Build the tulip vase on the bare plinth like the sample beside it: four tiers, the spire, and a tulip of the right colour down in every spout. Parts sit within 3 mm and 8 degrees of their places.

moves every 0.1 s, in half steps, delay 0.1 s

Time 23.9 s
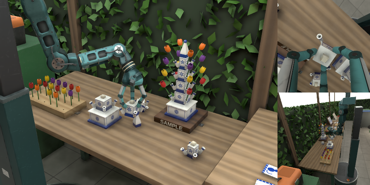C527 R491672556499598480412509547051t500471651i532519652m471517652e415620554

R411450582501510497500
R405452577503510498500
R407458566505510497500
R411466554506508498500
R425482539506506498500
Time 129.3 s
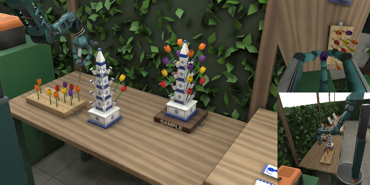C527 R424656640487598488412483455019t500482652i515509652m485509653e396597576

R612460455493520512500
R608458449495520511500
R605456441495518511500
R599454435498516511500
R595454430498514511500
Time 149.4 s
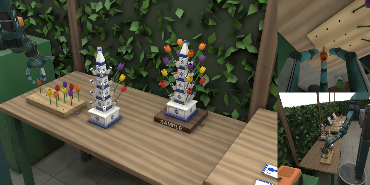C527 R360683641500600500487500401036t500474652i523513652m478513652e368598564

Rt500504500i496498500m504498500
Rt500504500i496498500m504497500
Rt500504500i496498500m504497500
Rt500504500i496498500m504497500
Rt500504500i496498500m505497500
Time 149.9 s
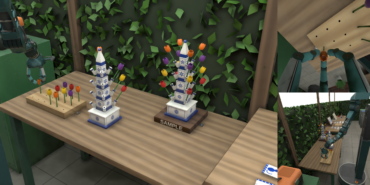C527 R360683641500600500487500401023t500480652i517510652m483510653e368598564

Rt500502499i497498498m504498498
Rt500505497i493496496m508496495
Rt500508496i489494494m511494493
R500496500t500505497i493496496m507496496
R500488500t500505498i493496497
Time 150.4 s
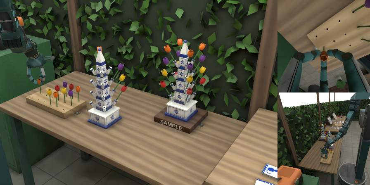C527 R360683641500600500487500401020t500481652i516509652m485509652e368598564

R500472500
R500454500
R511444502498502501500
R529444504496508501500
R559448509493516500500
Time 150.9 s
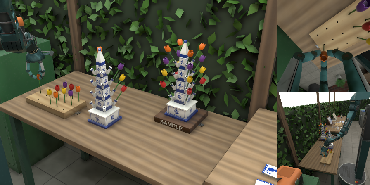C527 R361674641500600500486500401020t500481652i516509652m485509652e369600560

R589454514491524501500
R612458516489530502500
R623460511488532503500
R626460504488532503500
R626462497488532503500
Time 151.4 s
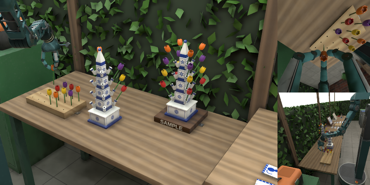C527 R385662644497600492465492407020t500481652i516509652m485509652e378597566

R624460491489532502500
R623456485489532502500i492495496
R622454478491530504500t500506497i492495496m508495496
R621454472492530506500i492495496
R617452467492530506500i492495496
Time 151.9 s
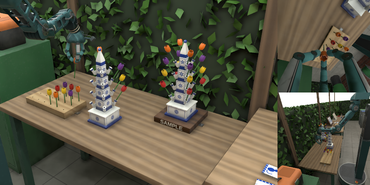C527 R417651640490598484440481422020t500481652i516509652m485509652e393591573

R615448459492530506500i492494496
R612446451491528508500i491494496
R606448446491528508500t500506498m509495496
R601446439493528507500i491494495
R597444432493526507500t500507497i491494495
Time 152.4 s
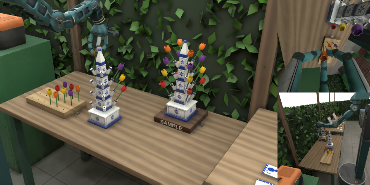C527 R447637629478596482423471443019t500482652i516509652m485509652e411582574

R592442426494526509500i491494495m509494495
R588442419495526511500i491494495
R580444412495526511500i491494495m510494495
R574446406493526512500
R565450408493524512500
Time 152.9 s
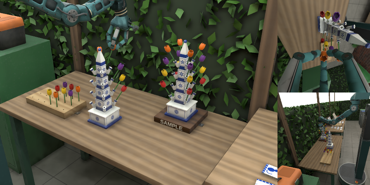C527 R471622608465592484415462465019t500482652i516509652m485509652e428574567

R553456414495522511500
R536470428497516509500
R521484445497512507500
R508498466498508504500
R499506484
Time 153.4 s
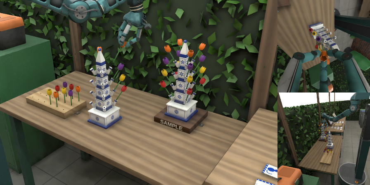C527 R483612587454588489414453482019t500482652i516509652m485509652e439569558

R495508496
hold
hold
hold
hold
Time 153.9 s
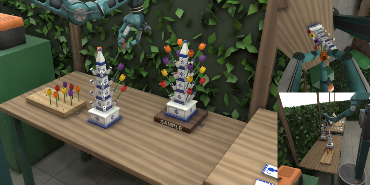C527 R483613585453588489414452484019t500482652i516509652m485509652e439571557

hold
R494508502i491493495
R487518502499500498500
R483526500
R482530498
R481532496i491493495m509494495
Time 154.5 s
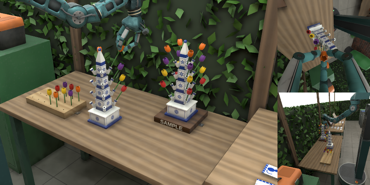C527 R480618585454588488413453484019t500482652i516509652m485509652e437574556

R483530497i491493495m509494495
R488522496i491493495m509494495
R492514498i491493495m509494495
Ri491493495m509494495
Ri491493495m509494495
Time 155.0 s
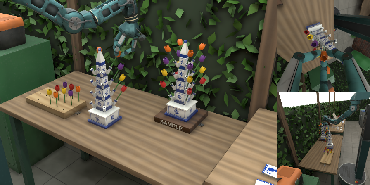C527 R477624585454588488413453484019t500482652i516509652m485509652e433579555

Ri491493495m509494495
Ri491493495m509494495
Ri491493495m509494495
Ri491493495m509494495
Ri491493495m509494495
Ri491493495m509494495
Rt500505498i493495497m507495497
Rt500502499i498498499m502498499
Rt500499500i501500500m499500500
Rt500499500i501501500m499501500
Rt500498500i501501500m498501500
Rt500498500i502501500
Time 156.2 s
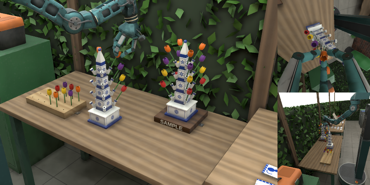C527 R477624585454588488413453484023t500480652i517510652m484510652e433579555

Rt500496500i503502500m497502500
Rt500497500i503502500m496502500
Rt500497500i503502500m496502500
hold
hold
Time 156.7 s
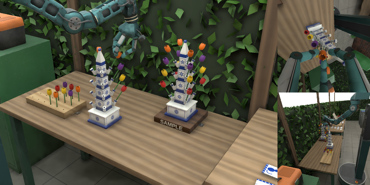C527 R477624585454588488413453484032t500476652i521512652m479512652e433579555

R506490501
R514480503
R519468511500498500500
R517464522499496498500
R501478548499492496500
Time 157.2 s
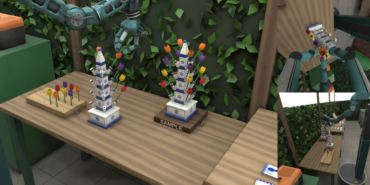C527 R480619586454588488414453483033t500475652i522512652m479512652e436575556

R482500573502490492500
R463528592503488486500
R450552601504488481500
R441570595505488479500
R437576586507488478500
